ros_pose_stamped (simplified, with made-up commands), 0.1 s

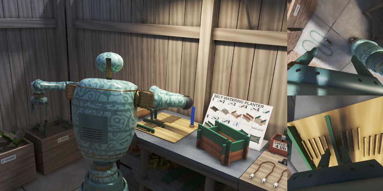R 458 -213 62, 0 -1 -100, 91 -41 0, 32. L 174 574 100, 0 0 -100, 0 -100 0, 110. Base. Camera -1385 -631 813, 92 25 -29, 27 -96 3
right_pose: {position: {x: 0.4584, y: -0.2125, z: 0.0620}, orientation: {x: 0.840, y: 0.543, z: -0.002, w: 0.003}}
right_gripper: {position: 0.0322}
left_pose: {position: {x: 0.1745, y: 0.5741, z: 0.1005}, orientation: {x: 1.000, y: 0.000, z: 0.000, w: 0.000}}
left_gripper: {position: 0.1100}
base: {forward: 0.0000, left: 0.0000, turn_left: 0.000}

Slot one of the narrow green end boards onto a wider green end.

right_pose: {position: {x: 0.4584, y: -0.2132, z: 0.0545}, orientation: {x: 0.837, y: 0.546, z: -0.006, w: 0.005}}
